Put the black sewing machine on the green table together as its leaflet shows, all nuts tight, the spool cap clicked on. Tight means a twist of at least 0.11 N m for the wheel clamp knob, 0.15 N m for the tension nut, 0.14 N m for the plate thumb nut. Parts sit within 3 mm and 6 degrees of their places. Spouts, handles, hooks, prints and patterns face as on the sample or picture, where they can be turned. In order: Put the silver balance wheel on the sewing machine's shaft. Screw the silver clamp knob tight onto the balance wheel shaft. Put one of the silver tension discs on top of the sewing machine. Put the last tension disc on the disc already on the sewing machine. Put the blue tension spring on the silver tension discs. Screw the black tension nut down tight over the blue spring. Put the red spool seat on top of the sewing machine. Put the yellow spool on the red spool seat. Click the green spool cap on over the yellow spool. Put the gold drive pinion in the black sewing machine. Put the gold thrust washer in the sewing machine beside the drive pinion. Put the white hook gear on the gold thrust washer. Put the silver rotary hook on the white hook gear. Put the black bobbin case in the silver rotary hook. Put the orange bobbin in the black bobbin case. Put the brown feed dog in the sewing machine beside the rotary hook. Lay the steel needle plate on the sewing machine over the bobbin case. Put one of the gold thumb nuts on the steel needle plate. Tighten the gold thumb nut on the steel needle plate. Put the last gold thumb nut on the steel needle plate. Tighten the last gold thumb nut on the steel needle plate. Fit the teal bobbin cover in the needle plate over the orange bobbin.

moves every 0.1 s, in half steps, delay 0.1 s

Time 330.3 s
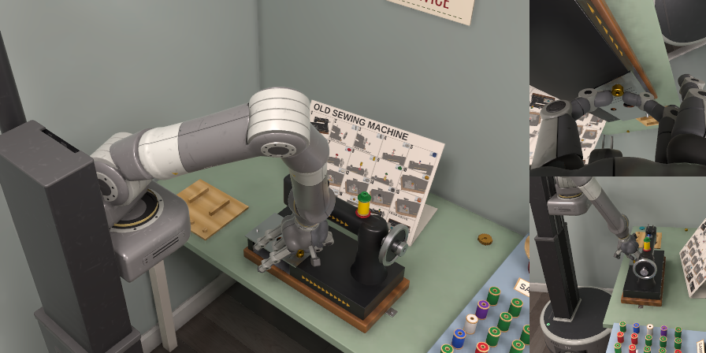C538 R519801564493593537402500480014t500480657i530605671m500518660r470606670e506653491

hold
R500500500
hold
hold
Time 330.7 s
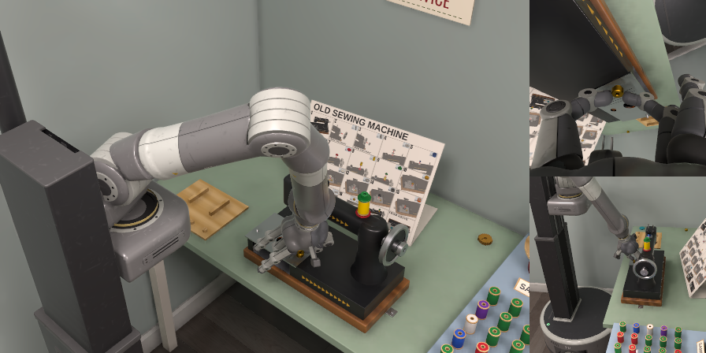C538 R519801564493593536402500480014t500480657i530605671m500517661r470606670e506653491

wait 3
Rt500501500m500497499
Rt500501500m500499500
Rt500498500m500502500
Rt500497500m500503500
Rt500495500m500505500
Ri500509494r500509494
Rt500498500i500513491m500503499r500513491
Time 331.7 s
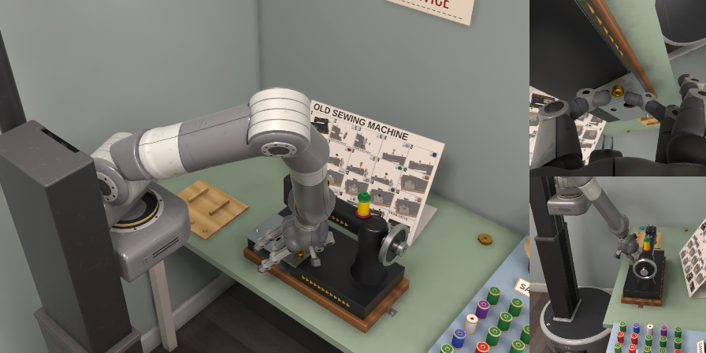C538 R519801564493593537402500480021t500476658i530606671m500521661r470606670e506653491

Ri500513491m500501499r500513491
Ri500510493r500509493
Ri500507495r500507495
Ri500504497
